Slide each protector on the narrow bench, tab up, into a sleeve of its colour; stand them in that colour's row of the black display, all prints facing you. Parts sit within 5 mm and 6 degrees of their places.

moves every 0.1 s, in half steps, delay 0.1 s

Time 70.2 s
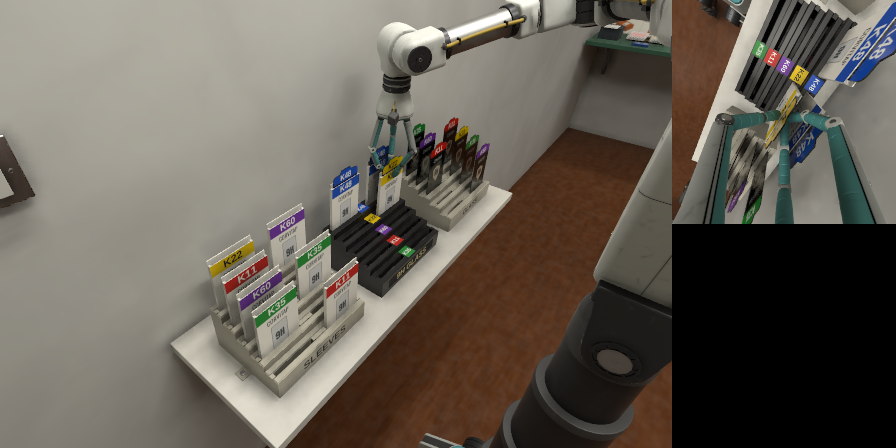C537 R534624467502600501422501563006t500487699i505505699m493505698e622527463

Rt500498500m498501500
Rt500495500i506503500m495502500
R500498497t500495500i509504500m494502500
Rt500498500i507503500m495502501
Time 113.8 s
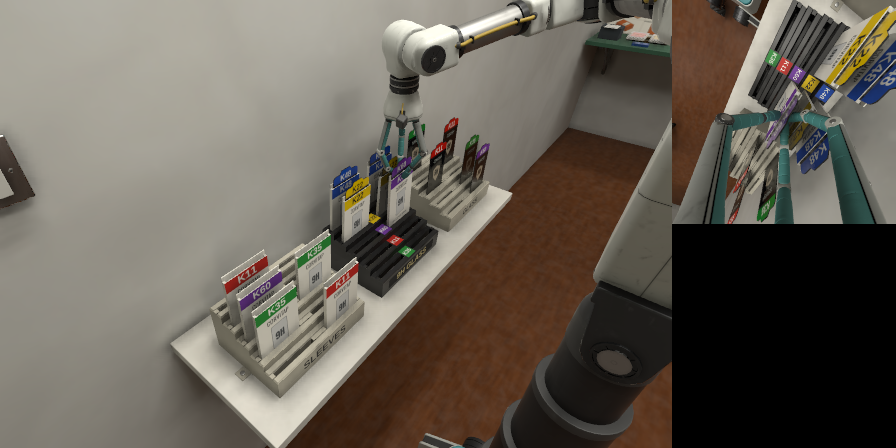C537 R539621460505600504422502563002t500489699i504503699m495503698e624525463

R505510504496500502500
R506510505498500503500
R506510505498500503500
R506510502498500503500
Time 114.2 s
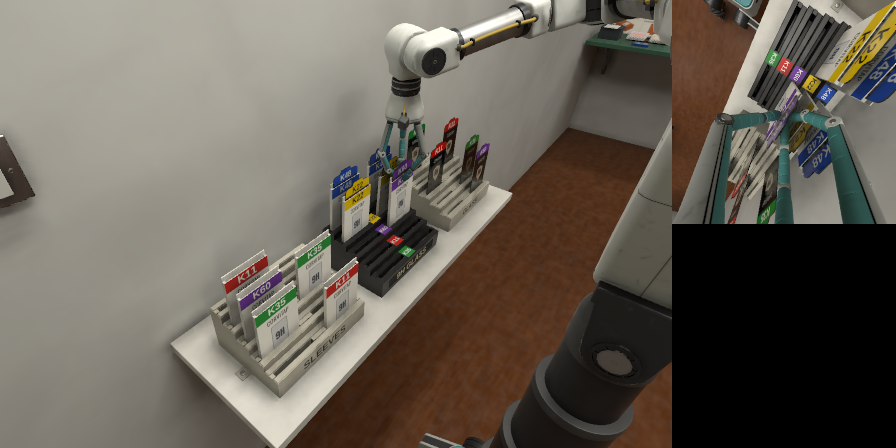C537 R540623461504600501422502563002t500489699i504503699m495503698e626526462

R503510500
R502510497500500503500e508500499
R502510497500500503500e508500499
R505510496e508500499
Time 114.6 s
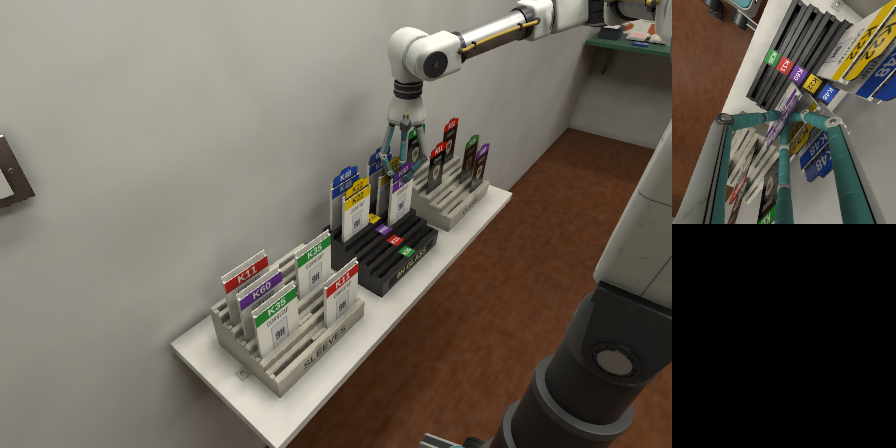C537 R541626461503600501422502563002t500489699i504503699m495503698e627526462

R502510497t500510497i491493496m510494496
R502508497t500503499i497498499m503498499
R501506498t500499500i501500500m499500500
Rt500499500i501500500m499500500
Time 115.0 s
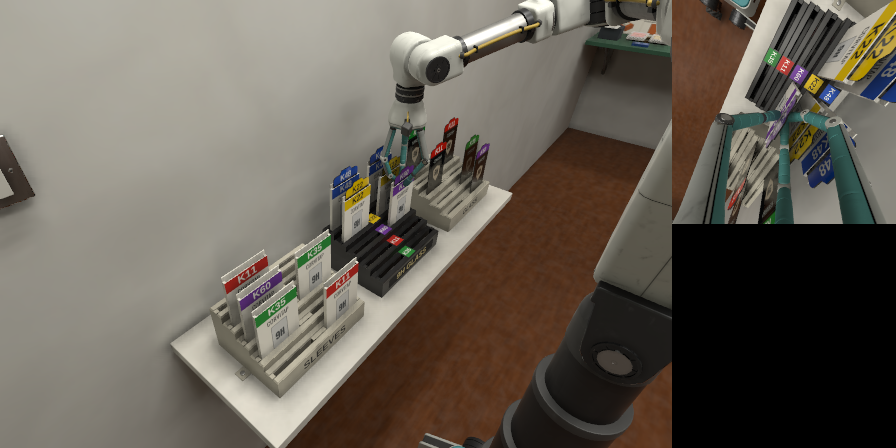C537 R541627461502600500422501563004t500488699i504504699m494504699e627527462

Rt500499500i502501500m499501500
R501498496t500498500i502501500m498501500
Rt500495500i507503500m494503500
Rt500495500i508504500m493503500
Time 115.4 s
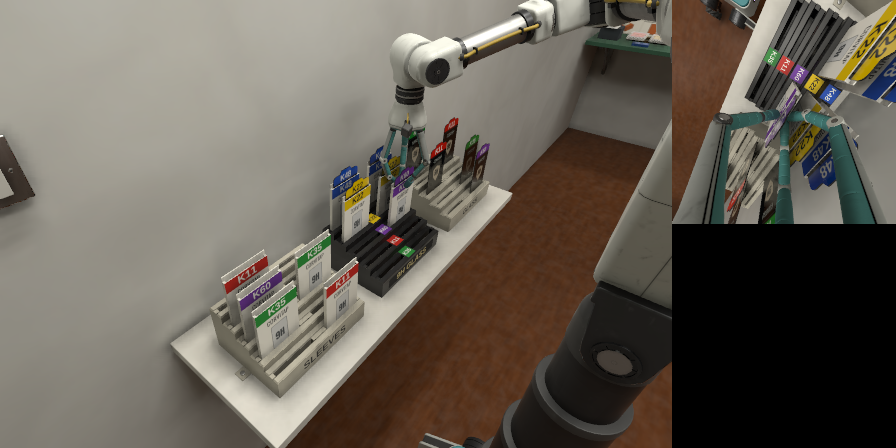C537 R541628461502600500422501563012t500484699i508506699m491506699e627527462

Rt500498500
R500486497t500501500i503501500
R500468497m499501500
R500438497m499500500
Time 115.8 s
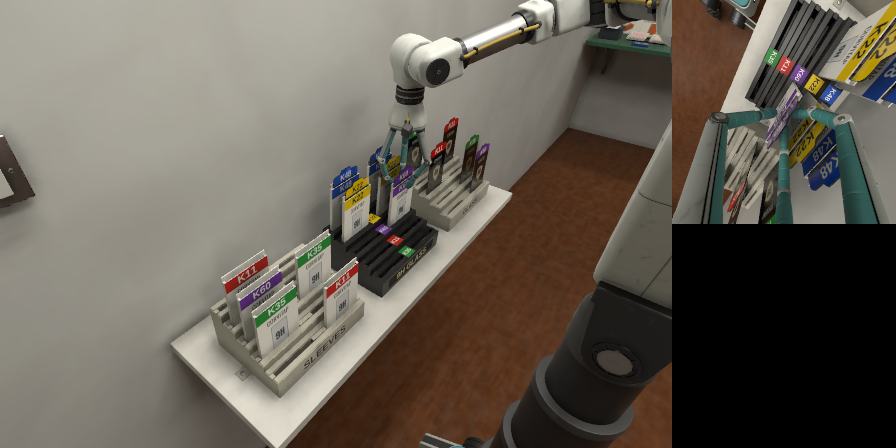C537 R541626461502600500422501563021t500482699i514509699m486508699e627526462

R501410498m499500500
R514396508m499500500
R535400524m500500501
R562426544498500499500
